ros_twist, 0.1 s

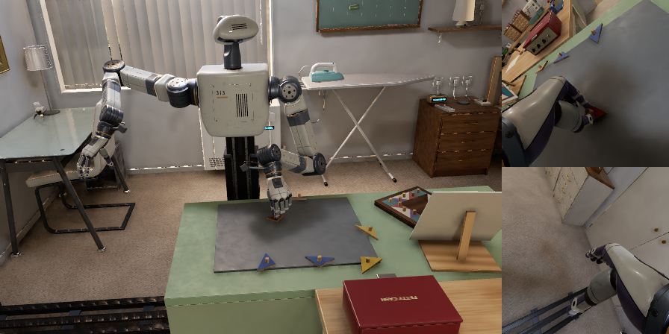R 320 -519 1021, 0 0 -100, 77 -64 0, 96, tips 15 -12 123, 21 106 124, 4 106 125, -13 107 122, -28 104 102. L 424 161 882, 0 0 -100, -94 -34 0, 3, tips 15 -33 124, 16 -57 126, 7 -44 74, -10 -40 66, -21 -39 60. Base. Camera 1745 164 1684, -91 -6 -42, -4 100 -4

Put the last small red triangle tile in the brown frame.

right_twist: {linear: {x: 0.000, y: 0.000, z: 0.000}, angular: {x: 0.00, y: 0.00, z: 0.00}}
right_gripper: {position: 0.096}
right_thumb: {thumb_x: 0.000, thumb_y: 0.000, thumb_z: 0.000}
right_index: {index_x: 0.000, index_y: 0.000, index_z: 0.000}
right_middle: {middle_x: 0.000, middle_y: 0.000, middle_z: 0.000}
right_ring: {ring_x: 0.000, ring_y: 0.000, ring_z: 0.000}
right_little: {little_x: 0.000, little_y: 0.000, little_z: 0.000}
left_twist: {linear: {x: 0.000, y: -0.001, z: 0.022}, angular: {x: 0.00, y: 0.00, z: 0.00}}
left_gripper: {position: 0.000}
left_thumb: {thumb_x: 0.000, thumb_y: 0.000, thumb_z: 0.000}
left_index: {index_x: 0.000, index_y: 0.000, index_z: 0.000}
left_middle: {middle_x: 0.000, middle_y: 0.000, middle_z: 0.000}
left_ring: {ring_x: 0.000, ring_y: 0.000, ring_z: -0.011}
left_little: {little_x: -0.009, little_y: 0.000, little_z: -0.011}
cmd_vel: {linear: {x: 0.000, y: 0.000}, angular: {z: 0.00}}
